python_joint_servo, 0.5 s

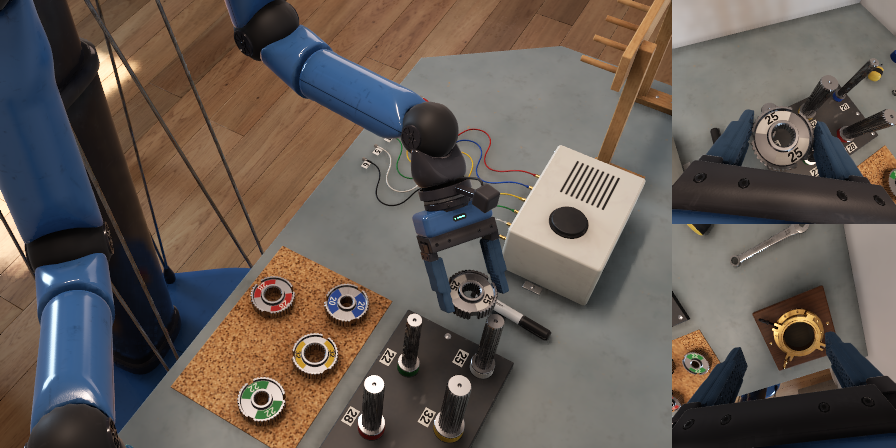R joints 50 5 111 2 -112 150, 331 -505 188, 6 -2 -100, -33 -95 0, 94. L joints -23 10 90 19 -57 153, 580 -60 180, 51 -52 -69, -71 -70 0, 70. Torso joints 805. Base. Camera 641 -656 1093, -24 55 -80, 92 39 -1
right.servo_j([0.876, 0.083, 1.932, 0.035, -1.956, 2.613])
right.gripper.move(0.094)
left.servo_j([-0.394, 0.170, 1.576, 0.338, -0.997, 2.672])
left.gripper.move(0.070)
torso.move(0.805)
base.move(0.000, 0.000, 0.000)

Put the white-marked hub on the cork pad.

left.servo_j([-0.422, -0.086, 1.790, 0.488, -1.037, 2.444])
left.gripper.move(0.060)
